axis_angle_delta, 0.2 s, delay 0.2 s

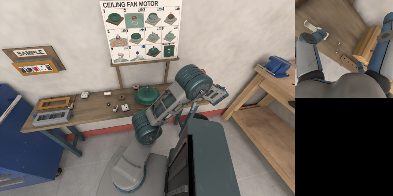R -215 -564 81, 25 -59 -77, -92 -38 0, 135, tips 0 -76 158, 124 0 138, 0 78 158, -124 0 138. Base. Head -78 48. Camera -44 85 706, 14 -66 -74, -98 -21 0

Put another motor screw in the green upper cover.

gripper: 10.1; thumb: 0.0 1.9 0.0; index: 0.0 0.0 0.0; middle: 0.0 -1.8 0.0; ring: 0.0 0.0 0.0
base: 0.0 0.0 0.0
head: 0.1 0.0
